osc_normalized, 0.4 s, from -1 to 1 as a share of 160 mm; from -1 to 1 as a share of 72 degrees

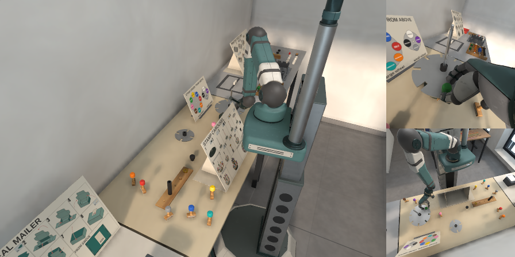R 279 -392 111, 45 -5 -89, -11 -99 0, 35, tips 15 22 125, 23 71 125, 7 72 125. Base. Camera 59 1140 1139, 24 -76 -61, -95 -31 1

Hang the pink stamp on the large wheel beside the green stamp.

[-0.036, 0.021, 0.249, 0.006, 0.047, 0.040, 0.09, 0.001, -0.026, 0.000, 0.000, 0.031, 0.000, 0.000, 0.029, 0.000, 0.000, 0.000, 0.000]
